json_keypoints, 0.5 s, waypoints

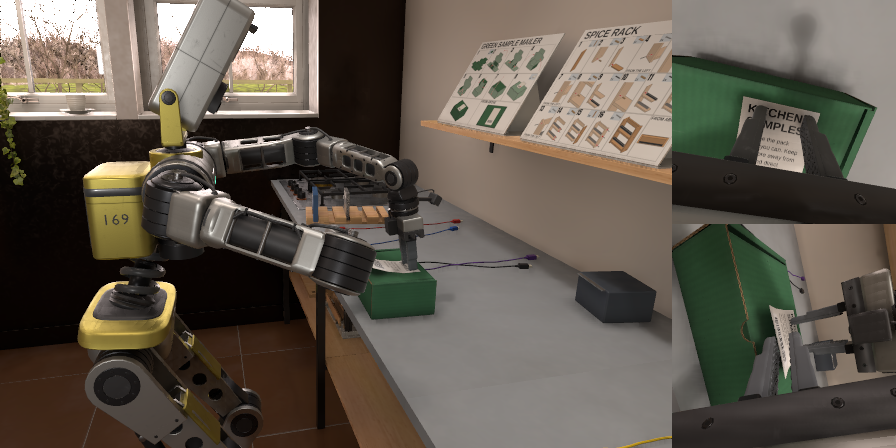R 436 -16 110, 88 37 -30, 32 -1 95, 12. L 542 -16 97, 15 0 -99, -1 -100 0, 35. Base. Camera 142 -1065 511, 20 94 -28, 98 -21 1
{"right": {"points": [329.8, -59.7, 145.7, 430.5, -15.8, 94.7, 440.8, -16.0, 125.2]}, "left": {"points": [524.5, -15.6, 215.3, 542.0, -43.2, 96.6, 542.4, 11.9, 96.6]}, "base": [0.0, 0.0, 0.000]}

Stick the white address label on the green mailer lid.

{"right": {"points": [351.0, -110.9, 219.9, 406.4, -66.8, 119.6, 445.0, -67.1, 154.2]}, "left": {"points": [485.9, -15.0, 215.1, 502.9, -42.3, 96.3, 503.4, 12.9, 96.5]}, "base": [0.1, 0.1, 0.000]}
